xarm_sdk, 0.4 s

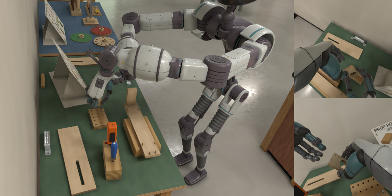R 865 -48 1001, 60 57 -56, 76 -61 20, 50, tips 21 22 153, 30 92 155, 6 92 154. L 898 19 1082, -24 -53 -81, -61 -57 55, 44, tips 22 -26 153, 30 -90 154, 6 -90 154. Base. Camera 1322 1001 1888, -48 -64 -60, -85 51 13
right.set_servo_cartesian([865.5, -48.1, 1001.0, 160.9, -53.4, 66.7])
right.set_gripper_position(354)
right.move_thumb(21.4, 21.9, 153.2)
right.move_index(30.0, 91.7, 154.8)
right.move_middle(5.7, 92.2, 154.4)
left.set_servo_cartesian([897.6, 19.2, 1081.6, 146.0, -10.9, -39.7])
left.set_gripper_position(312)
left.move_thumb(21.6, -26.0, 153.0)
left.move_index(29.5, -89.8, 154.5)
left.move_middle(6.2, -90.4, 154.1)
base.move(0.0, 0.0, 0.0)

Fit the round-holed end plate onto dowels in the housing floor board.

right.set_servo_cartesian([865.2, -48.4, 999.8, 161.0, -53.3, 66.7])
right.set_gripper_position(249)
right.move_thumb(24.4, 45.9, 148.2)
right.move_index(29.7, 75.3, 151.7)
right.move_middle(5.8, 83.8, 152.4)
left.set_servo_cartesian([896.4, 16.2, 1077.6, 146.0, -10.9, -39.6])
left.set_gripper_position(310)
left.move_thumb(21.8, -25.8, 153.4)
left.move_index(29.5, -89.2, 153.7)
left.move_middle(6.2, -89.7, 154.2)
base.move(-0.2, 0.0, 0.0)
